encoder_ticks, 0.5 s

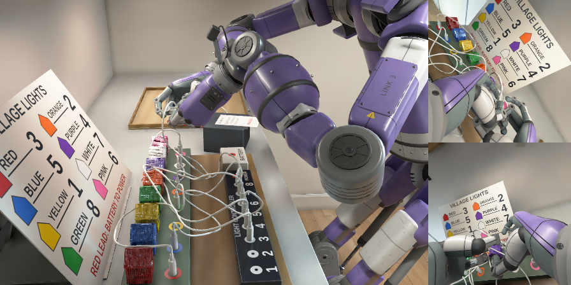R joints 92 38 -88 123 9 -56 138, 503 59 160, 20 79 -58, 97 -25 0, 35, tips 16 12 111, 15 81 112, 6 43 73, -10 40 65. L joints 64 39 -47 132 25 -88 151, 507 57 174, 49 -74 -45, -49 -67 56, 1, tips 18 -35 106, 19 -56 108, 7 -45 62, -11 -43 56. Torso joints 422. Base. Camera 464 893 465, -4 -92 -40, -100 5 -1
3097,2480,1044,3445,2154,1408,3614,35,16,12,111,15,81,112,6,43,73,-10,40,65,2776,2487,1517,3550,2337,1051,3770,1,18,-35,106,19,-56,108,7,-45,62,-11,-43,56,422,0,0,2048

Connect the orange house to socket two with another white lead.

3100,2493,1046,3457,2161,1409,3611,35,16,12,111,15,81,112,6,43,74,-10,40,66,2768,2587,1564,3551,2442,1132,3698,0,21,-55,93,24,-35,93,7,-45,62,-10,-43,56,422,0,0,2048
